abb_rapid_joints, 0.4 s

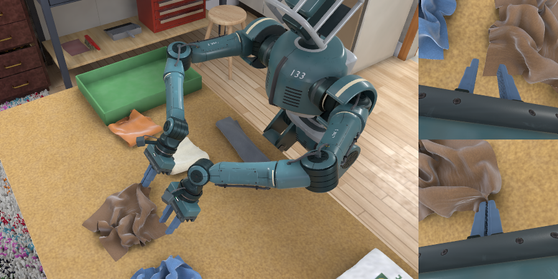R joints 91 13 -105 78 -122 62 79, 623 -21 31, 59 3 -81, -1 -100 -5, 2. L joints 97 33 -110 82 -107 52 59, 640 169 46, 52 -6 -85, -2 -100 6, 32. Torso joints 279. Base. Camera 871 787 999, -37 -62 -69, -86 51 1
T_ROB_R: MoveAbsJ [90.8,13.1,-105.1,77.9,-121.8,61.5,79.2], vmax, fine, tool0;
T_ROB_R: g_MoveTo 1.8;
T_ROB_L: MoveAbsJ [97.1,32.8,-110.5,82.3,-107.3,52.1,58.8], vmax, fine, tool0;
T_ROB_L: g_MoveTo 32.3;
Set_torso [278.7];
Set_base [0.0,0.0,0.0];

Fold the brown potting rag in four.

T_ROB_R: MoveAbsJ [90.4,14.2,-105.5,79.3,-122.7,61.3,79.9], vmax, fine, tool0;
T_ROB_R: g_MoveTo 3.9;
T_ROB_L: MoveAbsJ [96.1,31.0,-110.6,80.8,-108.4,52.3,61.2], vmax, fine, tool0;
Set_base [0.0,0.1,0.0];
